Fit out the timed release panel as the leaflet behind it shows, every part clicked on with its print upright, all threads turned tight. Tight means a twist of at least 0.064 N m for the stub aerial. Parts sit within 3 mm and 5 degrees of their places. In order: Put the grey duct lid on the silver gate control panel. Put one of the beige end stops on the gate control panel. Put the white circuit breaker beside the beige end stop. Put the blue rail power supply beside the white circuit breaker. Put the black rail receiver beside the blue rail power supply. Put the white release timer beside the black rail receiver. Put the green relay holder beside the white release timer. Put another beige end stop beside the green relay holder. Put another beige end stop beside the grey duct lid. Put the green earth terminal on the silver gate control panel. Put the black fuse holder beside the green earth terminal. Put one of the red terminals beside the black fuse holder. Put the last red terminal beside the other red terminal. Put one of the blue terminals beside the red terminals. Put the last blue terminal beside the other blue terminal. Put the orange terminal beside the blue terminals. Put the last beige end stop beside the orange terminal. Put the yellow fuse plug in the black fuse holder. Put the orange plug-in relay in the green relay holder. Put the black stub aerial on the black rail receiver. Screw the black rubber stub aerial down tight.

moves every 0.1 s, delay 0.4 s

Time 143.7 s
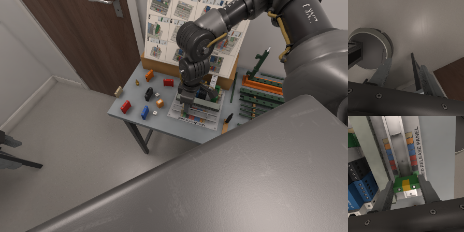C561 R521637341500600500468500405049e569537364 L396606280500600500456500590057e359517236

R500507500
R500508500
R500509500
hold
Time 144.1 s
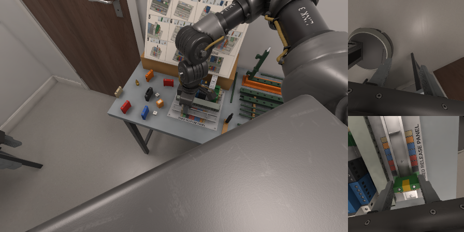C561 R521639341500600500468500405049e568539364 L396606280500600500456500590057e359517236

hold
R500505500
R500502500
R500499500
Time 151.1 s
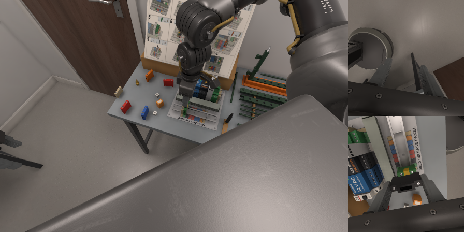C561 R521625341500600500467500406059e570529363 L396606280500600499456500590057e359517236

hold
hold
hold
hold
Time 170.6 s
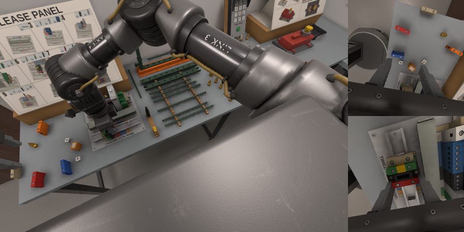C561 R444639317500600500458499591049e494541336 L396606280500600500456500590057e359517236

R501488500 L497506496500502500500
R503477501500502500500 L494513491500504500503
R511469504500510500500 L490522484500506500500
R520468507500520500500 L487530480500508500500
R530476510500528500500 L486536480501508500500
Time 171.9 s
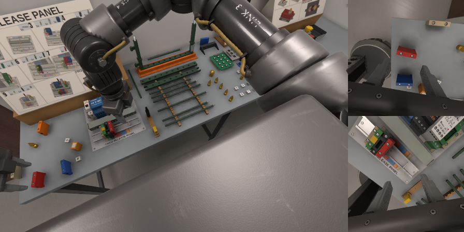C561 R463623324499600501518499598059e513529348 L388630268500600500471500596065e353535227

R536491512499534500500
R536492512500534499500
R536492512500534499500
R536492512500533500500
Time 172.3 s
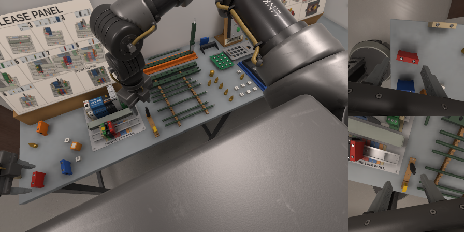C561 R478620329500600501562499578059e526525355 L387634268500600500471500596065e352537227

R536492513500533500500
R537492513500534500500
R536492512499534500500e540492500
R536492512500534500500e539483496
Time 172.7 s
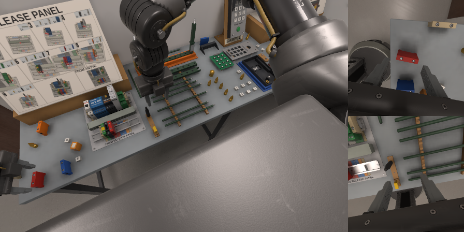C561 R493616334500600501592500539059e542522359 L387634268500600500471500596065e352537227

R536492513500534499500e539484494
R536492512500533500500e541492494
R536492512499534500500e544497493
R537491513500534500500
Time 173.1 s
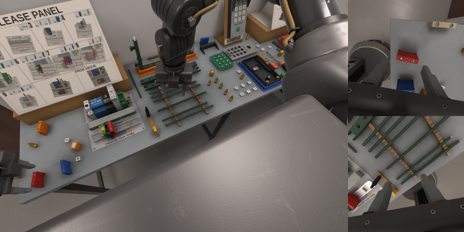C561 R508613340500600500600500492059e560521361 L387634268500600500471500596065e352537227

R535492512500532500500
R531493510500528500500
R526494509499525499500
R519496507500518499500
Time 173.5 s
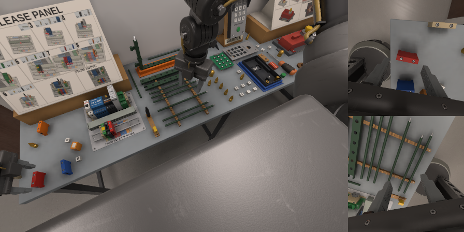C561 R523609345500600500584500445059e578516358 L387634268500600500471500596065e352537227

R513497505500512499500
R506499502500506500500
hold
R500500500
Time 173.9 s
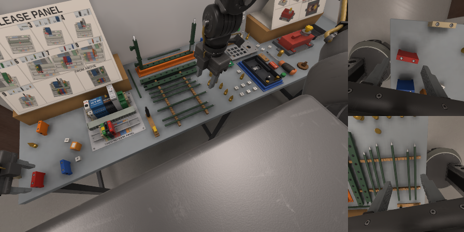C561 R536606349500600500554500416059e593517354 L387633268500600500471500596065e352537227

hold
hold
L500504500500501499500
L499510501
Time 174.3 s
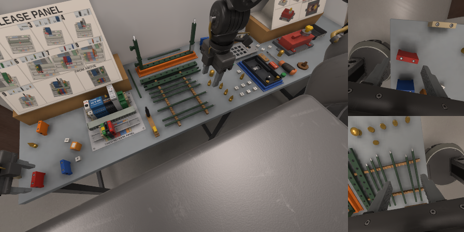C561 R539606351500600500544500410059e597517353 L387633268500600500471500596065e352537227

L498515501e500506504
L499517501e499509503
L500515500e499512501
L500511500e499513499
L500505500e499508498
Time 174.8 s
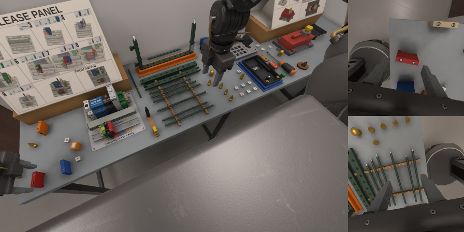C561 R539606351500600500544500410059e597517353 L387636268500600500472500596065e352539227

hold
hold
R500500500 L500500500500501500471
hold
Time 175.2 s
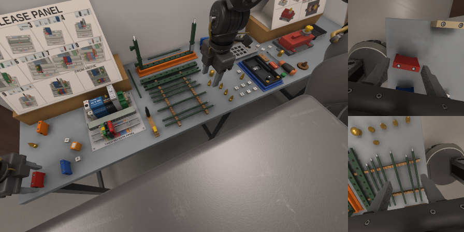C561 R539606351500600500544500410059e597517353 L387642268500600500472500596065e352543228

L500500500500500500500
hold
hold
hold
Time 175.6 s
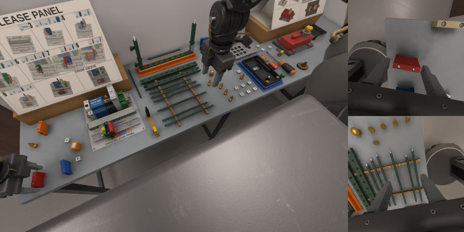C561 R539606351500600500544500410059e597518353 L387642268500600500473500596065e352544228

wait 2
L500491500
L501481500
L504468503
L510462508500499500500
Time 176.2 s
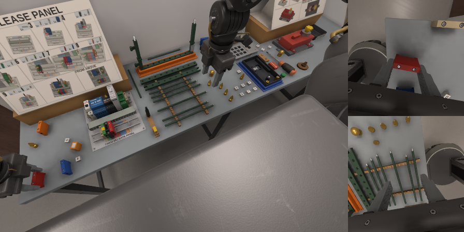C561 R539606351500600500544500410059e597517353 L387642268500600500473500596049e352544228

L522469518500498500500
L533482528499498500500e513482548
L539491534499497500500e519486559
L541495535500497500500e523490558
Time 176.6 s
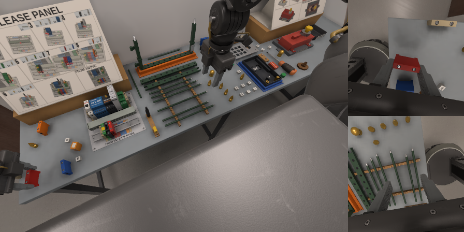C561 R539606351500600500544500410059e597517353 L388633269501600501473500596049e352540226

L541496534500497500500e525493555
L541495533500497500500e529493553
L541495533501497499500e532494548
L541496534501497499500
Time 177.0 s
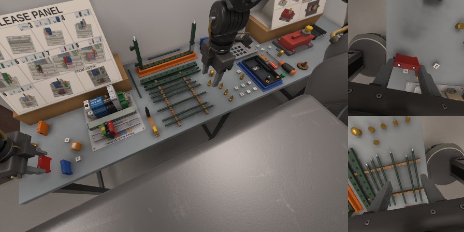C561 R539606351500600500544500410059e597517353 L401625280500600500469500595049e357532243

L542495535500497499500
L541495534500497500500
L541495534500497500500
L541497534501497500500
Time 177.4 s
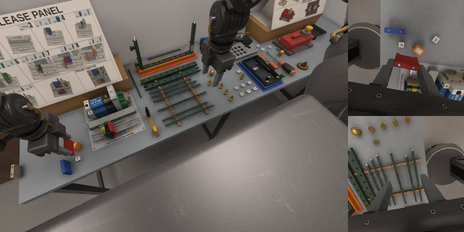C561 R539606351500600500544500410059e597517353 L418624294500600500465500594049e369529265

L538504531501497500500e538503530
L534513527501497500500e534508526
L522523518
L508530507
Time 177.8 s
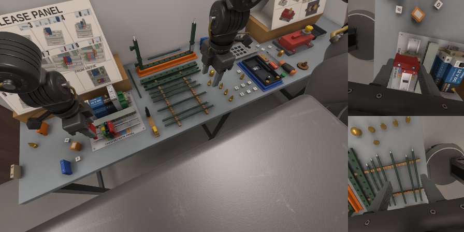C561 R539606351500600500544500410059e597517353 L435622309500600499460501592049e384528282

L500528501
L499519500
L500509500
L500503499
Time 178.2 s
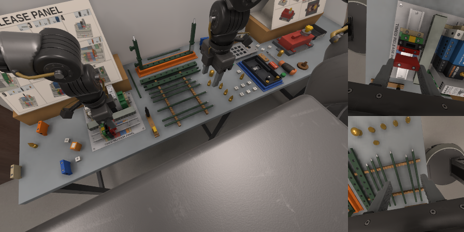C561 R539606351500600500544500410059e596517353 L447628319500600500458500591049e397532293

hold
hold
L499500500
L498500500
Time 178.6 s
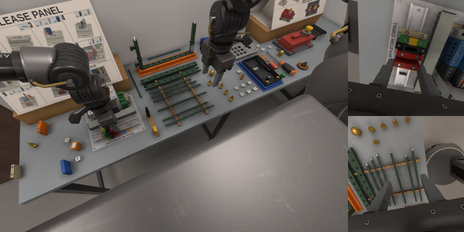C561 R539606351500600500544500410059e597517353 L447635319500600501458500591049e399539295

L497499500500499498500
L496500500
L497503499
L499506499
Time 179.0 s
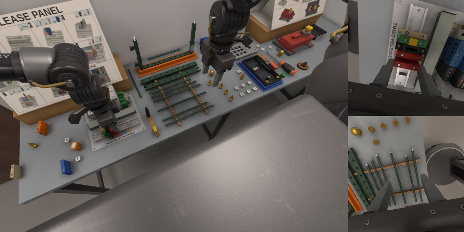C561 R539606351500600500544500410059e597517353 L447635319500600501458500591049e398539294

L500506500
L500507500
L500507500
L500508500
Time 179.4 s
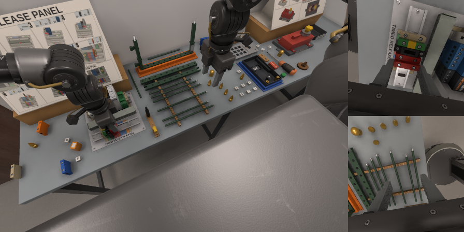C561 R539606351500600500544500410059e597517353 L446636319502600501457500590049e396540293

L500509500
L500509500
hold
L499507500
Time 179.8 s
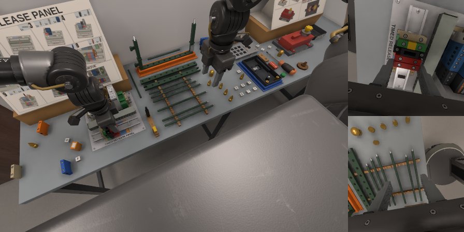C561 R539606351500600500544500410059e597518353 L446638319502600501457500590049e396541294

L499503500
L499500500
L499498500
L499497500
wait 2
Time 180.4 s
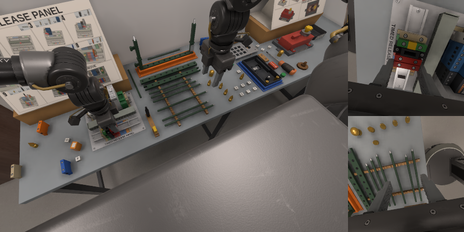C561 R539606351500600500544500410059e597518353 L446638319502600501457500590049e396541294

L500500500500500500500
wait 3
L500500499500500500510
hold
hold
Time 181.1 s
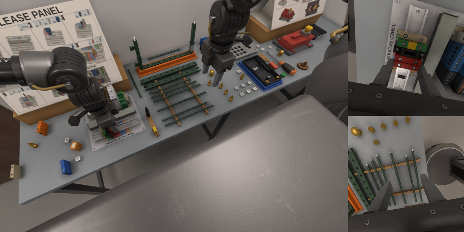C561 R539606351500600500544500410059e597517353 L446638319502600501457500590049e396542294

hold
R500500503501501500500 L500496500
R501501512502505500500 L499485500
R503502524503511501500 L495473498
R505503538504517503500 L488463492
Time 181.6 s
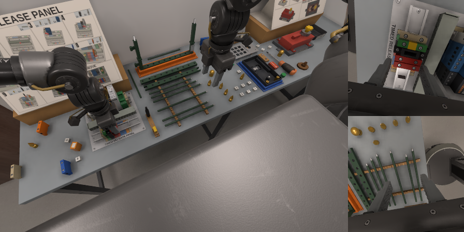C561 R539606351500600500544500410059e597517353 L446638318502600501457500590059e396542293

R506504548506521504503 L480461484
R506504553507523504500 L469467475499500500500
R505504555507524504504e503507501 L461476470e464478464
R505504556507525505500e501506501 L456482467e464478459
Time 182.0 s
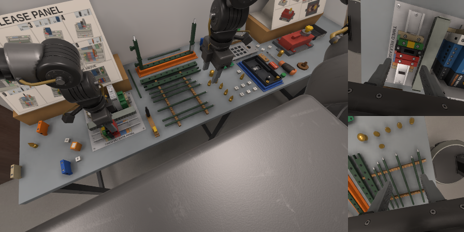C561 R540606358499600503534503406059e598518353 L444630318502600501457500590059e395537292

R506504556507525506500e500508502 L455485466e467475456
R507503556506524507500e498509504 L456486466e469480453
R507504556506524508500e495510505 L456485466499500501500
R506504557506524508500 L456486465
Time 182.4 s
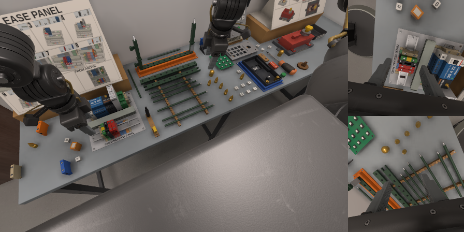C561 R542608380495599512501512401063e600522353 L431617307502600501457500590059e383527281

R505504556506524508503 L458487467
R505503556506524509500 L462489471
R506504556506524510500 L469490476499499501500
R507504557506524511500 L478492483e492496472
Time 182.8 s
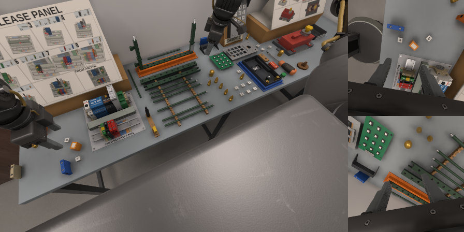C561 R545610403491597522465518408063e599526354 L413611293501600500457500590059e369518261

R506506557505523512500 L486495489e497494482
R505509556505522512500 Le499495492
R505515553505521511500 L498500499
R505523550504520511500
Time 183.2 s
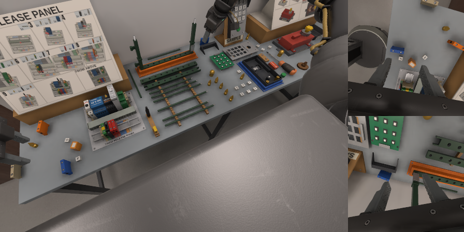C561 R548611426488594532434517427066e595531358 L398606282501600500456500590059e360518241

R504530541503516510500e456534509
R502533529503511507500e457538506
R500531518503507504500e463538501
R499526508e475530499
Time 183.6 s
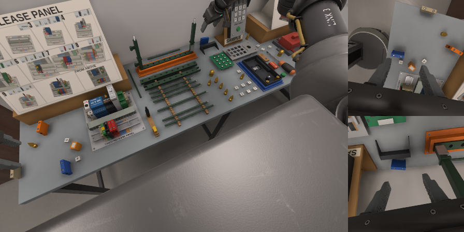C561 R550616449485590542413508452066e583540362 L396606280500600500456500590059e359516236

R499517503e488517499
R500508501e497507499
Re500502500
hold
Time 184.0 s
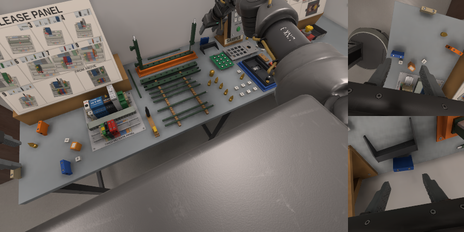C561 R551629459483587546406500466066e565555364 L396606280500600500456500590059e359516236

hold
R500506501500501501500
R500513501
R500519501
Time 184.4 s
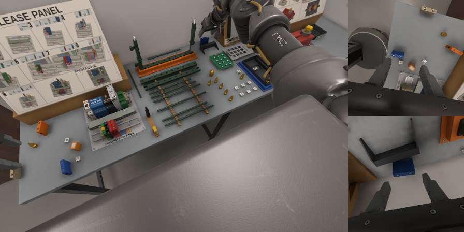C561 R551632460483587547406500466066e562559364 L396606280500600500456500590059e359516236

R500518501
R500514500
R500509500
R500504500500500500500
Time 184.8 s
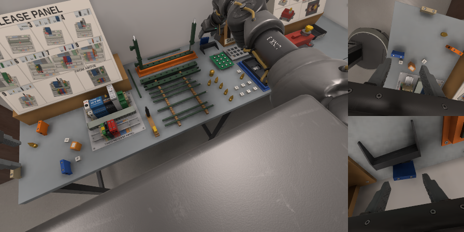C561 R551635460483587547406500467066e560563363 L396606280500600500456500590059e359516236

hold
hold
R500500500500500500470
hold
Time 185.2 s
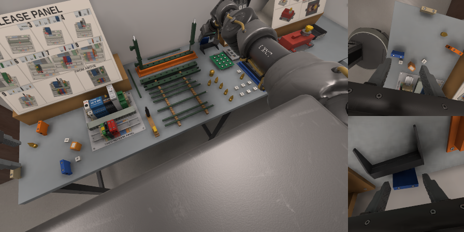C561 R551641460483587547406500467066e558569362 L396606280500600500456500590059e359516236

hold
hold
hold
hold
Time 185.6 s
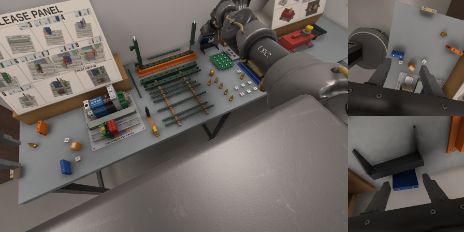C561 R551641460483587546406500466066e558569362 L396606280500600500456500590059e359516236

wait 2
R501490500
R501478501
R500463500
R499452499e514457506
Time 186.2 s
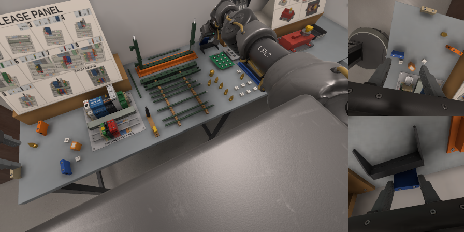C561 R551641460483587547406500466050e558569362 L396606280500600500456500590059e359516236

R499444498e521451505
R500441498e518454502
R499443496499499500500
R496444494500498500500
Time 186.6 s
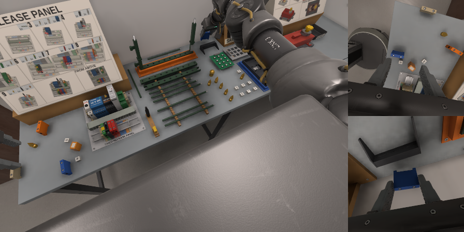C561 R551630461483587547406500466050e559563363 L396606280500600500456501590059e359516236

R489447487500495500500
R484450478500492500500
R477460468499489500500
R471470461499486500500
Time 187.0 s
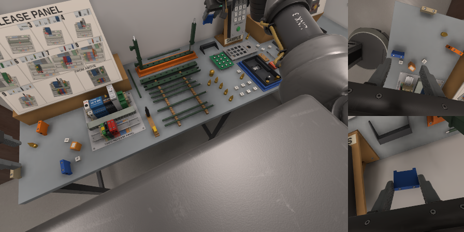C561 R551607460483587547406500466050e566544364 L396606280500600500456500590059e359516236

R467482457499484500500
R464491454499482501500
R463497453499482501500
R464499452499482501500e517497494
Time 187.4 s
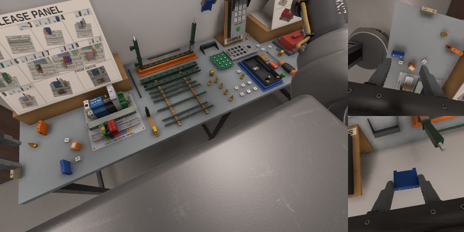C561 R543588450478587544411500454050e578529362 L396606280500600500456500590059e359516236

R464500452499482500500e510497496
R463501450499482500500e507498497
R462500451499482500500e502499499
R463500451499482501500e499498500
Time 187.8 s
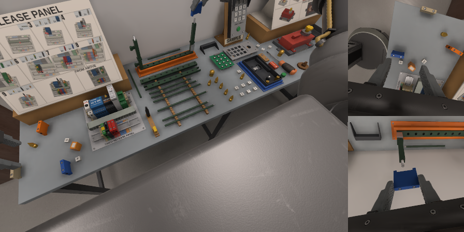C561 R529584431468587538425501434050e590526358 L396606280500600500456501590059e359516236

R463500451499481501500
R464500451499481500500
R463500451499482500500
R464501451499483500500
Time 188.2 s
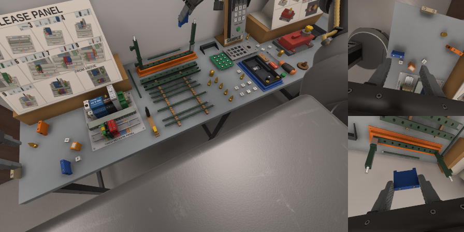C561 R514583411459587529444501417050e593525357 L396606280500600500456500590059e359516236

R464500450499482501500e482494503
R465500450499482500500e479495504
R466499451499482500500e476495504
R464499451499482500500e473496505
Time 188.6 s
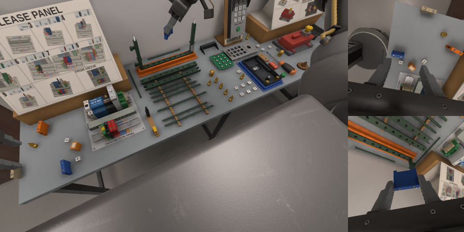C561 R499583391454587517467501406050e590524357 L396606280500600500456500590059e359516236

R465499452499482500500e471495504
R466499452499482500500e468496503
R467499452500482501500e467497502 L500500500
R466499451500482501500e463496501
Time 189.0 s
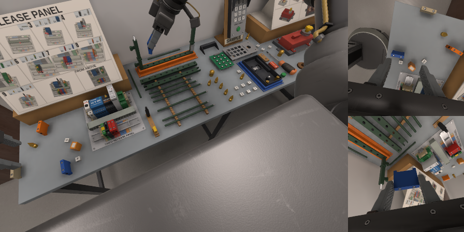C561 R485583370451587504492500400050e581522359 L396606280500600500456500590059e359516236

R466501451500483500500e459495499
R467504452499483500500
R468511454499483500500
R471520458500484500500
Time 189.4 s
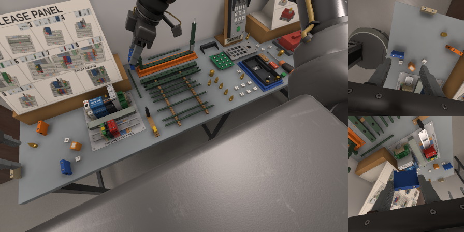C561 R471582350451587491518500402050e568520360 L396606280500600500456500590059e359516236

R476533465500487500500
R482543473500490501500
R489551483500494501500e479533502
R495555491500497500500e485534502
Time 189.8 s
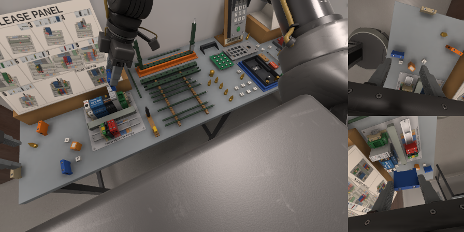C561 R457586331456587479542499409050e551520360 L396606280500600500456500590059e359516236

R498556497500499500500e491539503
R500555499e494539502
R501550500
R501544501
